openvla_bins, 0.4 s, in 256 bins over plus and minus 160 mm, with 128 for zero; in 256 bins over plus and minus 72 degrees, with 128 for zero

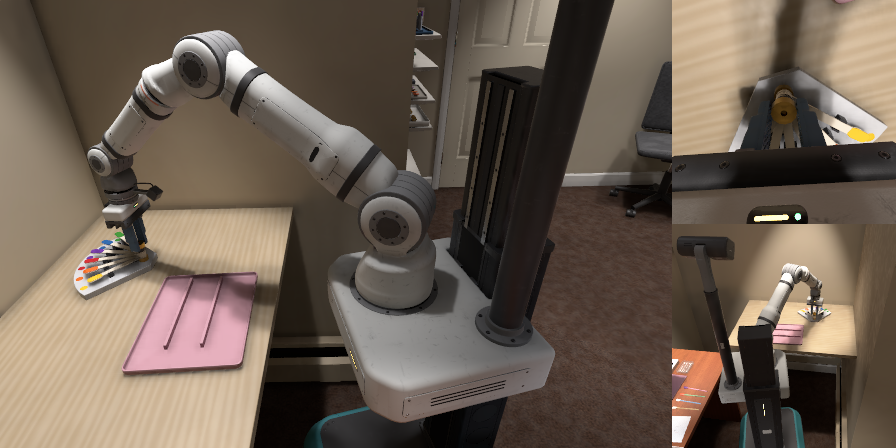R -489 47 1013, 3 86 51, -12 51 -85, 25. Base. Camera 615, -2 -86 -51

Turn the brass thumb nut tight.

128 127 128 128 128 128 93 128 128 128
